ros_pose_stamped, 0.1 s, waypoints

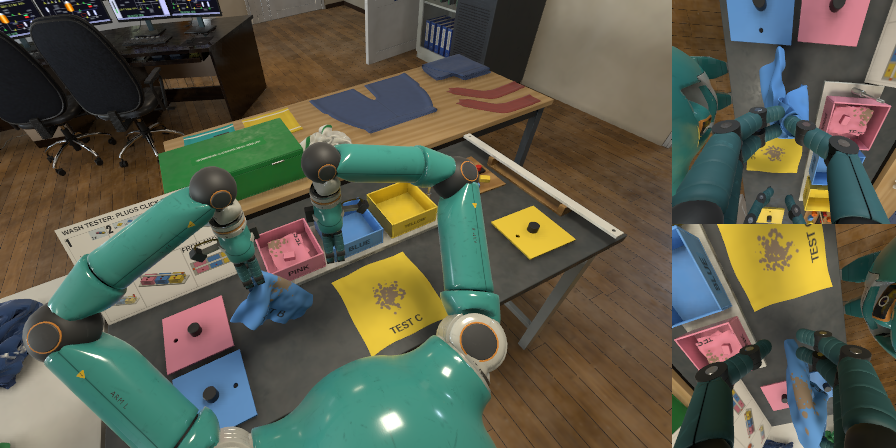R 392 -90 263, -1 1 -100, -97 25 1, 27, tips 0 -23 145, 12 21 147, -12 21 147. L 391 95 285, 0 0 -100, 100 2 0, 0, tips 0 9 144, 12 -7 145, -12 -9 145. Base. Camera -85 67 850, 66 -24 -71, -42 -90 -9
right_pose: {position: {x: 0.3925, y: -0.0898, z: 0.2635}, orientation: {x: 0.611, y: -0.792, z: -0.006, w: 0.000}}
right_gripper: {position: 0.0265}
right_thumb: {thumb_x: 0.0000, thumb_y: -0.0225, thumb_z: 0.1453}
right_index: {index_x: 0.0115, index_y: 0.0213, index_z: 0.1465}
right_middle: {middle_x: -0.0115, middle_y: 0.0209, middle_z: 0.1467}
left_pose: {position: {x: 0.3906, y: 0.0946, z: 0.2853}, orientation: {x: 0.701, y: 0.713, z: -0.001, w: 0.000}}
left_gripper: {position: 0.0000}
left_thumb: {thumb_x: 0.0000, thumb_y: 0.0086, thumb_z: 0.1437}
left_index: {index_x: 0.0115, index_y: -0.0074, index_z: 0.1450}
left_middle: {middle_x: -0.0115, middle_y: -0.0091, middle_z: 0.1450}
base: {forward: 0.0000, left: 0.0000, turn_left: 0.000}

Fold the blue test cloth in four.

right_pose: {position: {x: 0.3919, y: -0.0899, z: 0.2625}, orientation: {x: 0.606, y: -0.796, z: -0.006, w: 0.001}}
right_gripper: {position: 0.0306}
right_thumb: {thumb_x: 0.0000, thumb_y: -0.0241, thumb_z: 0.1454}
right_index: {index_x: 0.0115, index_y: 0.0231, index_z: 0.1467}
right_middle: {middle_x: -0.0115, middle_y: 0.0228, middle_z: 0.1470}
left_pose: {position: {x: 0.3902, y: 0.0946, z: 0.2862}, orientation: {x: 0.701, y: 0.713, z: -0.001, w: 0.001}}
left_gripper: {position: 0.0004}
left_thumb: {thumb_x: 0.0000, thumb_y: 0.0033, thumb_z: 0.1414}
left_index: {index_x: 0.0115, index_y: -0.0025, index_z: 0.1430}
left_middle: {middle_x: -0.0115, middle_y: -0.0047, middle_z: 0.1436}
base: {forward: 0.0000, left: 0.0001, turn_left: 0.000}
